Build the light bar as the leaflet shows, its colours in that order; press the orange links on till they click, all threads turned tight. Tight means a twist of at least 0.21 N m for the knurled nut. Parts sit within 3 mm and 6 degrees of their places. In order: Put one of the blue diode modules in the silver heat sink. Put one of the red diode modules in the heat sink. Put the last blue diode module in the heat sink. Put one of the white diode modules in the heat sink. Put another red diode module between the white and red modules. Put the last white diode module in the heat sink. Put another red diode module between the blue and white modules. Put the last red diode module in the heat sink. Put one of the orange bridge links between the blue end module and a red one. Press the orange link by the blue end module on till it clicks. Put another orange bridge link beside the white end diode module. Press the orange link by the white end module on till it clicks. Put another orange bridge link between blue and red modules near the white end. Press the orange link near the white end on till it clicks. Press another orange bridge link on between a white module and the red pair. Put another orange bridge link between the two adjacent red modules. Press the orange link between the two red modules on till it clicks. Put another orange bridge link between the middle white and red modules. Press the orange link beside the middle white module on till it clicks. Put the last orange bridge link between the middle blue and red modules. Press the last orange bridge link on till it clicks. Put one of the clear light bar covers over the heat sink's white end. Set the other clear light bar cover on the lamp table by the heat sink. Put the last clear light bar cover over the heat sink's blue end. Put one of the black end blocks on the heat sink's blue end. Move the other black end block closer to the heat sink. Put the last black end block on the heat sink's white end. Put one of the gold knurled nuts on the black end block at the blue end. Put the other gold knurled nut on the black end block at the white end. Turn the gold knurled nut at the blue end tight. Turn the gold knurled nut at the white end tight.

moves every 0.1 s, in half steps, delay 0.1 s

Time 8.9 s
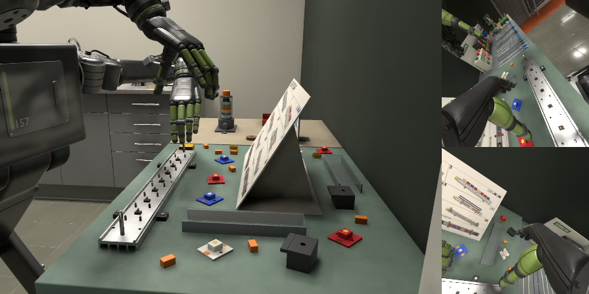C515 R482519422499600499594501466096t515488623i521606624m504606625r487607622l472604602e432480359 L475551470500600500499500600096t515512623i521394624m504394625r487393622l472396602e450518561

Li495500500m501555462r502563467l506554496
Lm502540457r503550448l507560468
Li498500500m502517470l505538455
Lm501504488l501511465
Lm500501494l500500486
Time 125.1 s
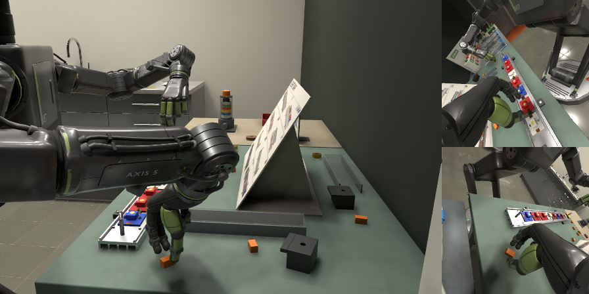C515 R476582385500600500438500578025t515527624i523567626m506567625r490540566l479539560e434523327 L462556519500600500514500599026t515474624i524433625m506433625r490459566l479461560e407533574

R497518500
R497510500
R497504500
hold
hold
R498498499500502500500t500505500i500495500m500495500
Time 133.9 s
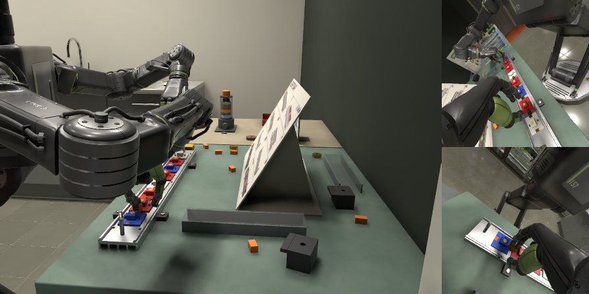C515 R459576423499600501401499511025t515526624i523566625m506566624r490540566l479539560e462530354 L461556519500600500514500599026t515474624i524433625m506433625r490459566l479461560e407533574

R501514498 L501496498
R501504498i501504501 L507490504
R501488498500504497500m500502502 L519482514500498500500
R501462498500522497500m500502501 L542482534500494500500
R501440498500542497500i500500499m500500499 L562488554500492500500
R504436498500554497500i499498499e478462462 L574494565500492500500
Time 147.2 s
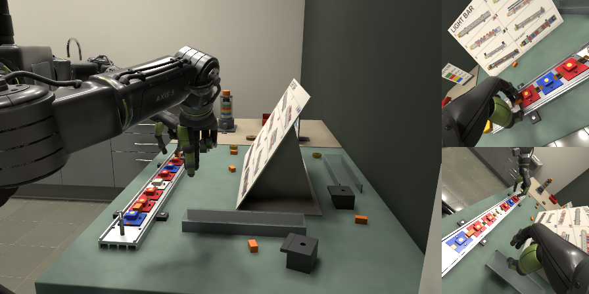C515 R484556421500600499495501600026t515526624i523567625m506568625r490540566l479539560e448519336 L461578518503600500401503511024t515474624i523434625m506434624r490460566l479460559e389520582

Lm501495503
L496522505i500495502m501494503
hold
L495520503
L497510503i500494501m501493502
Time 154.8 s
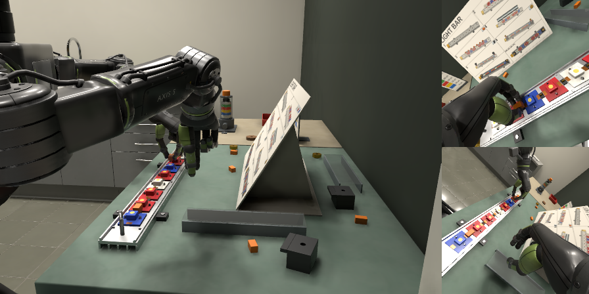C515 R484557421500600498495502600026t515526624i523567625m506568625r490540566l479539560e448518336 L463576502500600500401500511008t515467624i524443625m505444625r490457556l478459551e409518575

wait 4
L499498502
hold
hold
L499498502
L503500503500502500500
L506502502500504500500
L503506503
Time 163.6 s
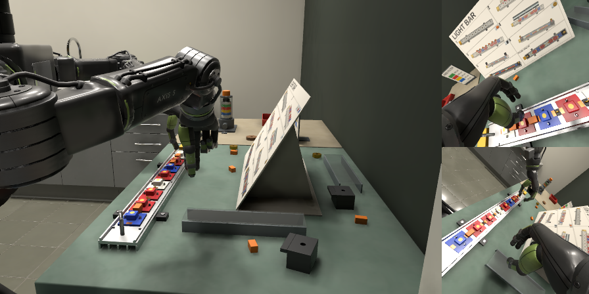C515 R484557421500600498495502600026t515526624i523567625m506568625r490540566l479539560e448519336 L475569505499600500400499495026t515474624i524433625m506432625r490459566l479461559e415516571

L597506502500470500500
L594516502500472500500e556504451
L580534503500476500500
L561548503500480497500
L533546502500488497500
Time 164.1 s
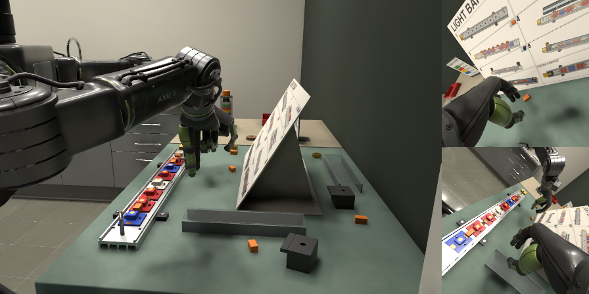C515 R484557421500600499495501600026t515526624i523567625m506568625r490540566l479539560e448519336 L501573505497600499405497469026t515474624i524432625m506432625r490459566l479461559e431517558

L509534502
L497518503
L496504502
hold
hold
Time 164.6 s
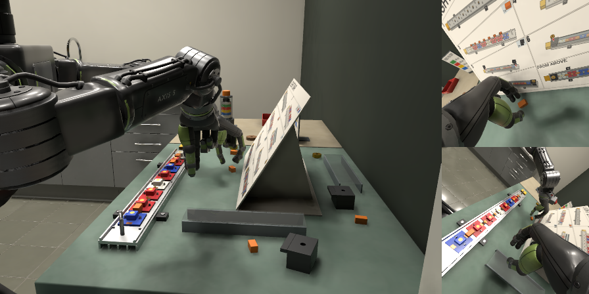C515 R484556421500600499495501600026t515526624i523567625m506568625r490540566l479539560e448519336 L506581506498600499407498464026t515474624i524432625m506432625r490459566l479461559e434522555

L500502500
L503506500501498498500
L506510500
L506516500500498497500
L503520500
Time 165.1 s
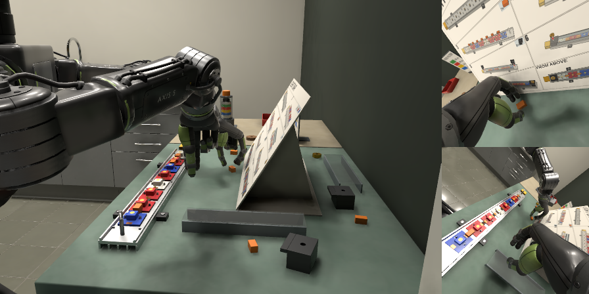C515 R484557421500600499495501600026t515526624i523567625m506568625r490540566l479539560e448519336 L507583505499600500407499463026t515474624i524432625m506432625r490459566l479461559e434523554

L500520500
L499516502
L499510502
L497504500
Lt500497499m500502499
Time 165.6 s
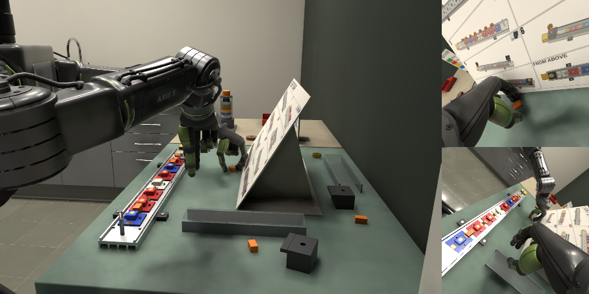C515 R484557421500600499495501600026t515526624i523567625m506568625r490540566l479539560e448519336 L508587505500600500407500462026t515474624i524432625m506433625r490459566l479461559e435526553

Lt501492499i499503500m500504499r500500498l500500499
Lt501487497i499505499m500506498r500500497l500500497
L499502502r500500497
L499498502500498500500t501486496i499507498m500506498r500500497l501500498
L496494499500496500500t501489496i499507498m500507498r500500497l501499498
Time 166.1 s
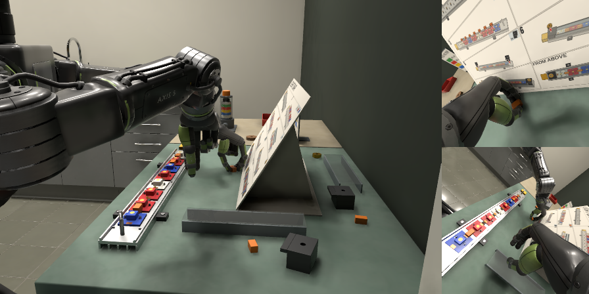C515 R484557421500600499495501600026t515526624i523567625m506568625r490540566l479539560e448519336 L508587505500600500407500462011t516463622i523436624m506438623r490460563l479460556e435526553

Lt501489496l501499498
L497494500501498498500t501489496i500507499m499507498r500500497l500500498
Ll500500498
Lt501488496i500508498m499508497r500499497l500500498
Lt501487496m500508497r500499497l500499498
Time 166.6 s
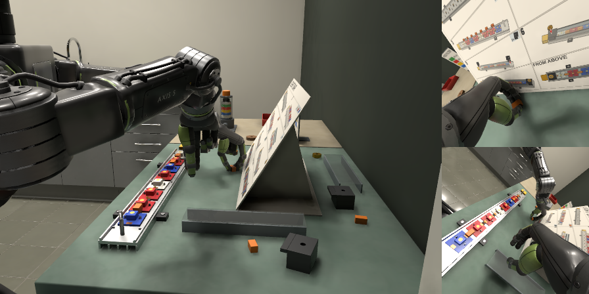C515 R484557421500600499495501600026t515526624i523567625m506568625r490540566l479539560e448519336 L508586505500600500408500460009t516463622i523438625m506439624r490460560l479460553e435526552

hold
Lt501485495m500508497r500499498l500499499
hold
hold
hold
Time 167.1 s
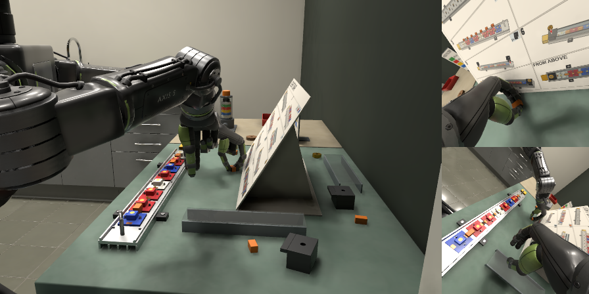C515 R484557421500600499495501600026t515526624i523567625m506568625r490540566l479539560e448519336 L508586505500600500408500460009t516463623i524438624m507439624r490458556l478459551e435526552

hold
L497498503
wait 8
L497484500
L493466496500502500500e500478503
L478446483500508500500e499468504
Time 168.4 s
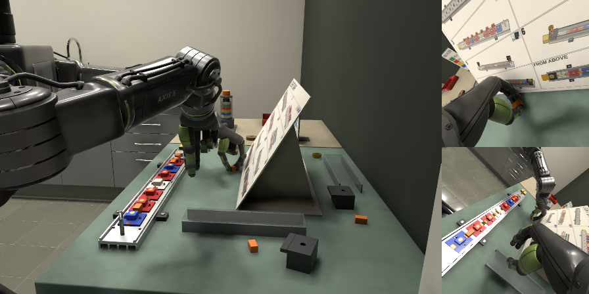C515 R484557421500600499495501600026t515526624i523567625m506568625r490540566l479539560e448519336 L507585505500600500408500460009t516463623i524438624m507439624r490458556l478458551e435525553

L458436463500514500500t502485494i498508498m499509496r499499500e498468506
L438444443500520500500e500472503
L423464430502524501500e503482500
L417478425500526500500e507492492
L417488422500526500500e512496486
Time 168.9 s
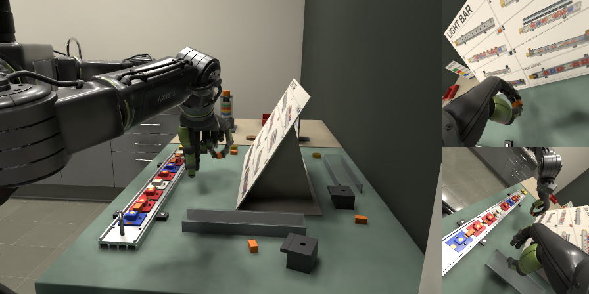C515 R484557421500600498495501600026t515526624i523567625m506568625r490540566l479539560e448519336 L495572493500600501403500474009t516463623i523438625m506440624r489457556l478458551e435518554

L417496422499526502500e518498476
L418498423499526502500
L417498422500526500500
L417498422500524500500
L421506426499522502500
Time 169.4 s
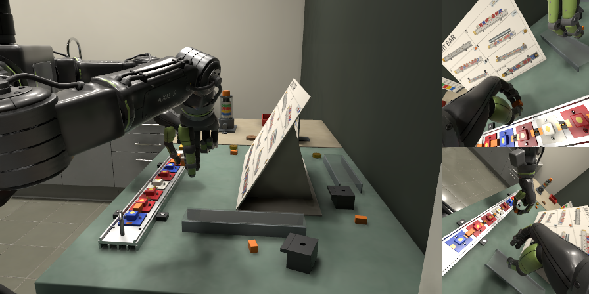C515 R484557421500600499495501600026t515526624i523567625m506568625r490540566l479539560e448519336 L475571473501600500400501497009t516463623i523438625m506440624r489457556l478458551e440517546

L432514435499518502500e527512441
L458522463e517510462
L482526487500504500500e506512484
L496518499e500516497
Le500504500
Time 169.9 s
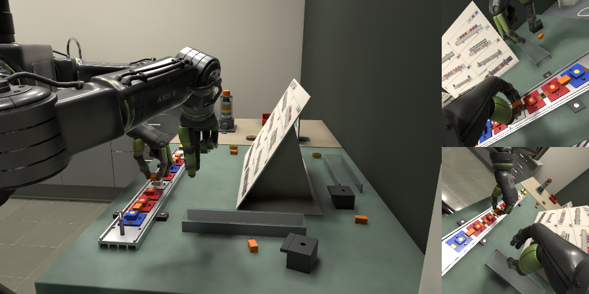C515 R484557421500600499495501600026t515526624i523567625m506568625r490540566l479539560e448519336 L459575456500600500401500512009t516463623i523438625m506440624r489457556l478458551e446521535

hold
hold
hold
hold
L497500503500504500500
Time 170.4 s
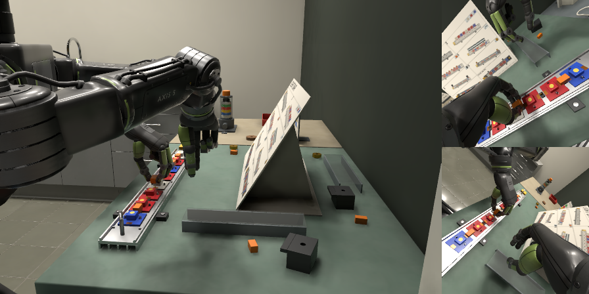C515 R484557421500600499495501600026t515526624i523567625m506568625r490540566l479539560e448519336 L459576456500600500401500512009t516463623i523438625m506440624r489457556l478458551e446521535

L499502504500510500500
L500504503500512500500
L499508502
L497510500t500486494
L497510500
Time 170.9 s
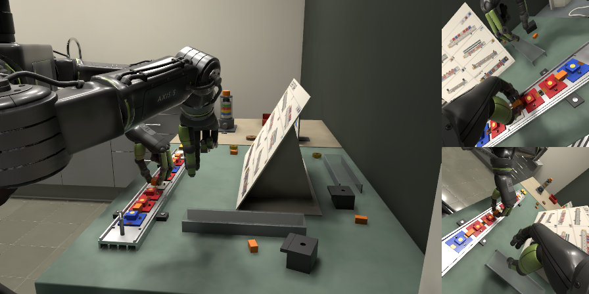C515 R484557421500600499495501600026t515526624i523567625m506568625r490540566l479539560e448519336 L459578457500600500402500519009t516463623i523438625m506440624r489457556l478458551e445522537

L497508500
L499508502
L497510503
L497510503
L497506503
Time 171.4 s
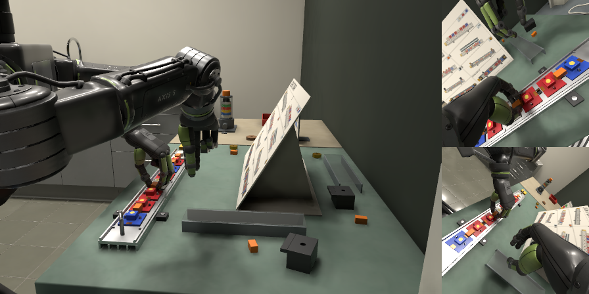C515 R484557421500600499495501600026t515526624i523567625m506568625r490540566l479539560e448519336 L459581456500600500402500519009t516463622i523438625m506440624r489457556l478458551e445524537

L497504503
hold
hold
L499498502
hold
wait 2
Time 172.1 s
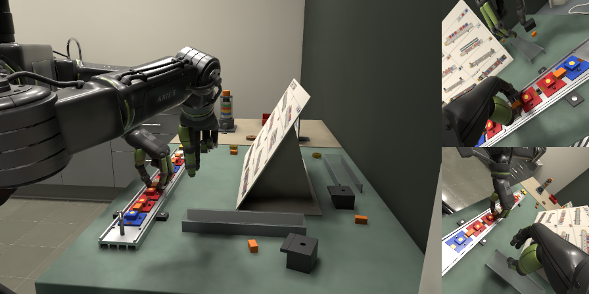C515 R484557421500600499495501600026t515526624i523567625m506568625r490540566l479539560e448519336 L459581456500600500402500519009t515463622i523439625m506440624r489457556l478458551e445524537

hold
hold
L497500503500492500500t501492498i500504499m500504499
L496500505500484500500t500499500i500501500m500501500
L489500504500488500500t500502500i500498500m500498500
L483500504t500504500i500496500m500496500
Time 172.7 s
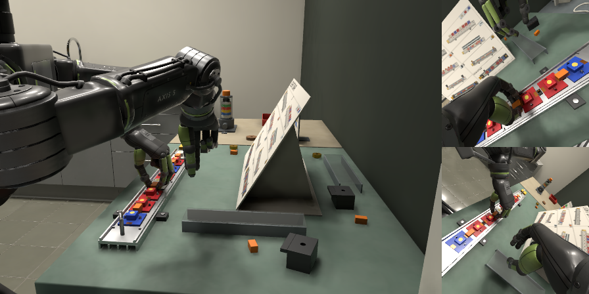C515 R484557421500600499495501600026t515526624i523567625m506568625r490540566l479539560e448519336 L459581456500600500401500515010t516464623i523439625m506440624r489457556l478458551e445525535

hold
hold
L496500502
L500496500m499503499
L500488500i499502500
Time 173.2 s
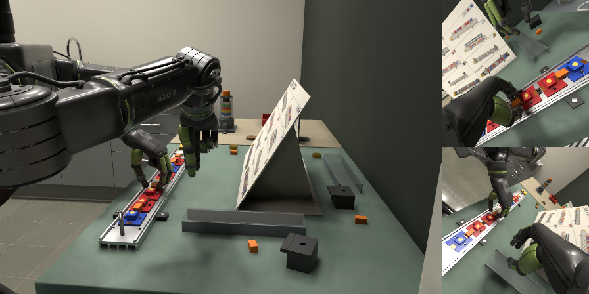C515 R484557421500600499495501600026t515526624i523567625m506568625r490540566l479539560e448519336 L457581457500600500401500511020t516468623i523433625m506434625r489457556l478458551e445526535

L496480502i499502499m500503498
L487478502
L480480504
L480492504i500501500
L485506502
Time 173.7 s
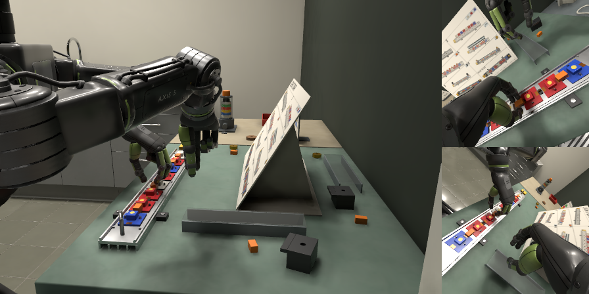C515 R484557421500600499495501600026t515526624i523567625m506568625r490540566l479539560e448519336 L456577457500600500401500511019t516468623i522434624m506434624r489457556l478458551e446524535

L492510501t499503501i501499501m500498502r500502504l500501504
L496512502t499504501m500497502r500501504l500501503
L496516502i501498501
L496518502m500497501r500500502l500500502
L494518500i501497501r500500502
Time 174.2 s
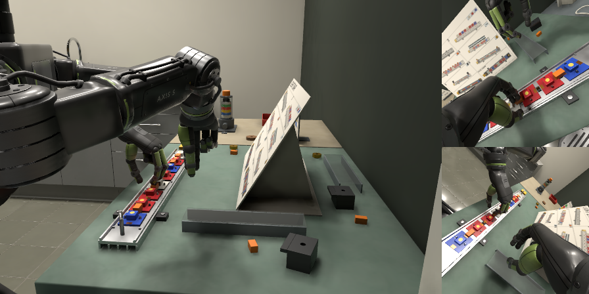C515 R484557421500600499495501600026t515526624i523567625m506568625r490540566l479539560e448519336 L454578457502600500401502511021t515471624i523435625m506436624r490459560l478459554e445525534

Ll501500501
Li502496502m500496502r500501501
Li502495502m500495502l501501501
R500496500 L494516500
R504490495500506500500 L494504500i502494502m500495502
R513482488500516500500 L495488503500504506500i502494502e499484504
R532484472500532500500 L498454509500512503500m500496502e494458522
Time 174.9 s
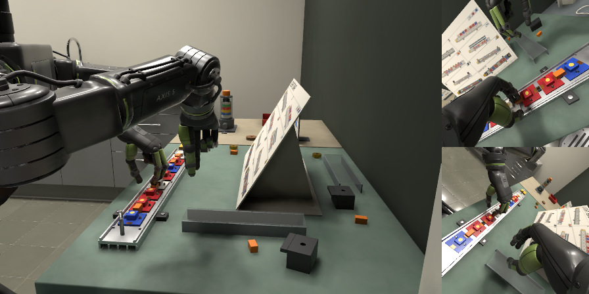C515 R484556421500600499497501600026t515526624i523567625m506568625r490540566l479539560e448518336 L454578457501600500401501511023t515472624i523434625m506434625r490460562l478460557e446525534

R548488457500546500500 L500422518502522501500i500499500m500501500r500500501l500500501
R552492453501556498500 L501416538502532501500t500501500i499502499r500500502l500500502
R552496453500562497500 L502424558500538500500i499503499
R551500454498564499500 L506440575500542500500r500500502
R549506456498564499500 L510458586502544501500t500501501l501500501
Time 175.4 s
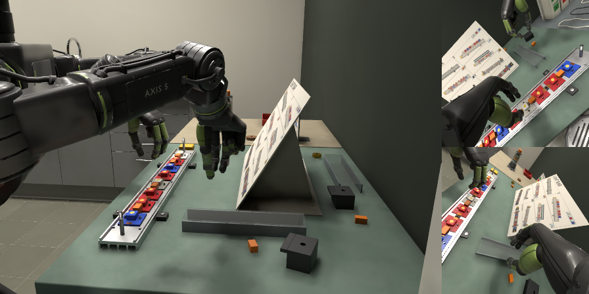C515 R497554410499600499540501591026t515526624i523567625m506568625r490540566l479539560e442517331 L455560465500600500406500534025t515472624i524432626m506432626r490460564l478461558e438512550

R547518459500564497500 L510474591502544501500
R543532460500564497500 L512484593502544501500r500500501
R535548467500564497500 L509492593502544501500
R527562476500562497500 L509498593502546501500
R516570485498558499500 L511500597503544500500
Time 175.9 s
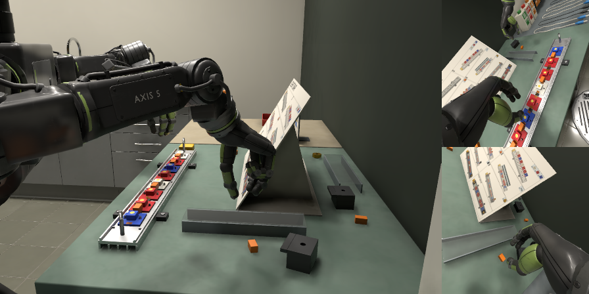C515 R510561398500600500586500551026t515526624i523567625m506568625r490540566l479539560e439518330 L458553489499600501427498569026t515474625i524433625m506432626r490460566l479461559e410512574

R508572494498550499500 L511500597503542500500
R501558498501532498500e512508508 L511502594502538501500
R498538499501514498500e506504505 L508506584500532500500e470508511
R498516499 L505512558500522500500e481502507
L502514531503514500500
